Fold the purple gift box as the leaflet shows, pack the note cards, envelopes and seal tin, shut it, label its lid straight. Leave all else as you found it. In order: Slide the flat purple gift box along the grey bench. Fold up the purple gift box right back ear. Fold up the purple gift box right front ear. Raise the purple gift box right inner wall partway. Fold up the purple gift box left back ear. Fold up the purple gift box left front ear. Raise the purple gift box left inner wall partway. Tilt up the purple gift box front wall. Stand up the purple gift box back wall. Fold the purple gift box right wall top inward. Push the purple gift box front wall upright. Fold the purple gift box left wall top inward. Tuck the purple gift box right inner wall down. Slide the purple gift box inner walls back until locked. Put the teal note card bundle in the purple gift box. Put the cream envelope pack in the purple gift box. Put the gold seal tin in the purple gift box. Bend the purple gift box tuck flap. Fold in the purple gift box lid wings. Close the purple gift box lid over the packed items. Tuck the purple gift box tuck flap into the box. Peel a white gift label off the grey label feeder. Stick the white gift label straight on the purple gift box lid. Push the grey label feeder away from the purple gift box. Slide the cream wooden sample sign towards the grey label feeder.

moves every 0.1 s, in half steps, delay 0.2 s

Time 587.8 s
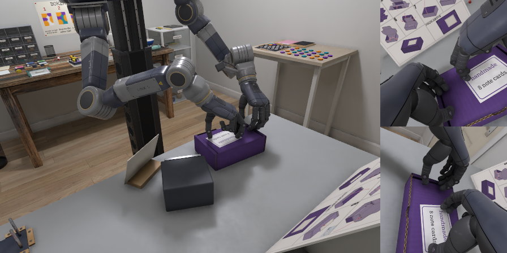C530 R521599409502600500600498501068t515505624i524588625m506588625r490540566l478539560e423575424 L541599422482597486454504588030t515476624i521430625m504432624r488431621l472429609e544580526

hold
Rm501501501 Lr500497501
Rt500501500
R498514501m501502501 Lm499497502
L498516501
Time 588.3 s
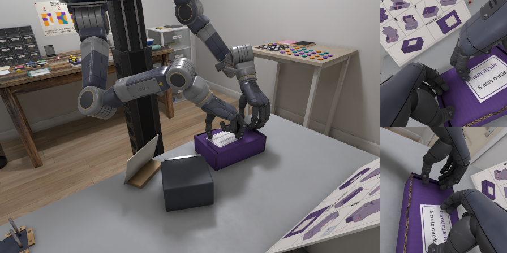C530 R521600409503600499600497501068t515505624i524588625m506587625r490540566l478539560e423575424 L541599423482597486453504588030t515476624i521430625m504431625r487430622l472429609e544580526

R498516501 Lr500497500
R498518501 L497518503m499496502
Rt499502501m500502501
R499518503502502504500m500503501 L499518503
R498518501501504502500 L498518501m499496503
R498520501503506501500
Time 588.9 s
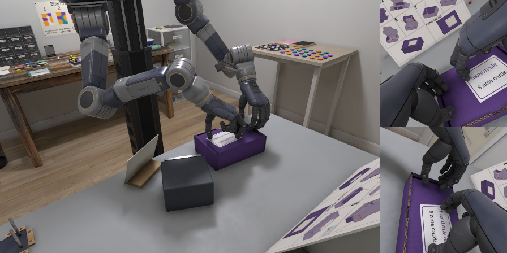C530 R521600409503600499600497501068t515505624i524588625m507588625r490540566l478539560e423575424 L541599423482597486453505588030t515476624i521430625m504431625r487429622l472429609e543580526

R498520501503506501500 Lr500498501
R498520501501506502500t501502500m500503502
R498520501501508502500t502502500 Lm499495503r501499501
R497520499503508501500t503502500m499503502
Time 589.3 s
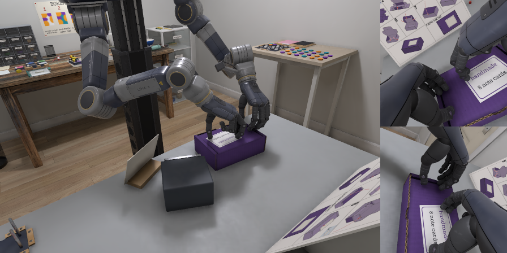C530 R521599409503600499600497497068t513505625i524588625m507588625r490540566l478539560e423575424 L541599423482597486453505588030t515476624i521430625m504431625r487429621l472429609e543580526

R497520499503506501500t504502500
R499520498502508504500t505502500
R497520499502508504500m498502501
R497520499502508504500t505502500 Lm498494503r500500501
